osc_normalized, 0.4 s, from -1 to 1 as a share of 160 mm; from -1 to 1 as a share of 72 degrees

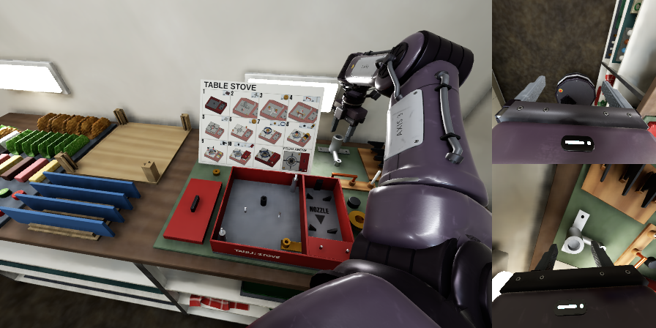R 427 -716 97, 0 0 -100, -97 26 0, 64. L 354 447 163, 0 0 -100, 71 -71 0, 110. Base. Head -36 43. Camera 121 -49 537, 59 -43 -68, -59 -81 0

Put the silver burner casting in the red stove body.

[-0.005, -0.005, -0.188, 0.000, 0.000, 0.000, -0.17, 0.001, -0.002, 0.001, 0.000, 0.000, 0.000, -1.00, 0.000, 0.000, 0.000, 0.000, 0.000]
